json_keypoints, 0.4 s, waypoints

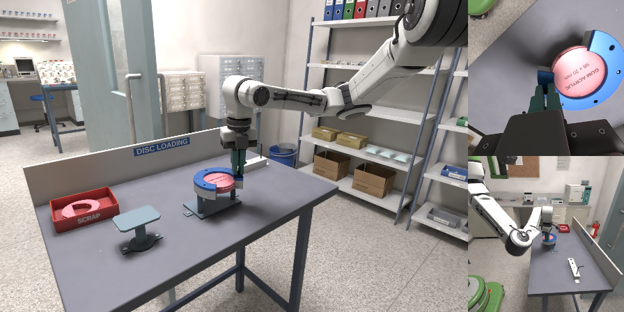R 723 104 119, 0 0 -100, 44 90 0, 8. Base. Camera 179 586 441, 71 -61 -36, -65 -76 2
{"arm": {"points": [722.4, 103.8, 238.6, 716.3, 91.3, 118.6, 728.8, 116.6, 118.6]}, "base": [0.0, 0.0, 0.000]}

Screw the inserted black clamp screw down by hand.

{"arm": {"points": [722.7, 103.8, 239.2, 714.2, 98.7, 119.2, 731.2, 109.2, 119.2]}, "base": [0.1, 0.1, 0.000]}
